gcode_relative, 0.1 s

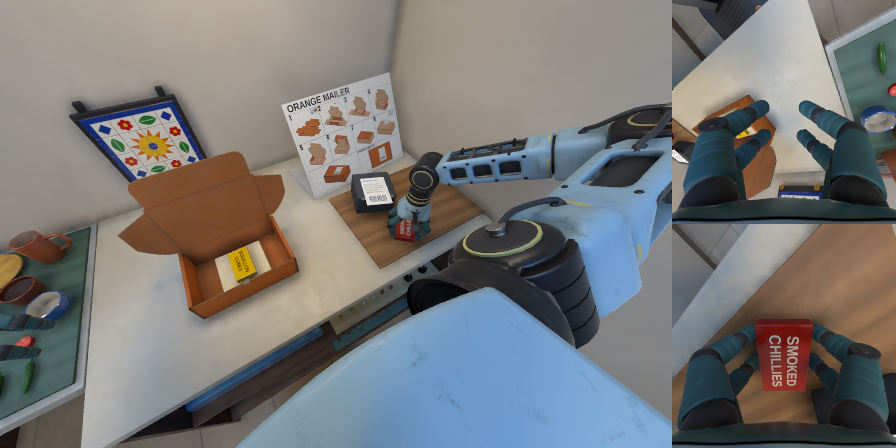R 292 -470 23, 0 0 -100, 78 63 0, 50, tips 19 -33 131, 19 33 131, -19 33 131, -19 -33 131. L 470 260 201, 0 -26 -97, 64 74 -20, 30, tips 19 23 131, 19 -23 131, -19 -23 131, -19 23 131. Base. Head -40 52. Camera 110 -49 579, 47 -39 -79, -64 -77 0

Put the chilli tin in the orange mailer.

T1 G91 G1 X-0.2 Y-0.3 Z3.6 A0.0 B0.0 C0.0 S35.1
T1 M100 (thumb) 0.0 -2.1 1.0
T1 M100 (index) 0.0 1.7 1.0
T1 M100 (middle) 0.0 1.8 1.0
T1 M100 (ring) 0.0 -1.8 1.0
T2 G91 G1 X0.0 Y0.0 Z0.0 A0.0 B0.0 C0.0 S29.6
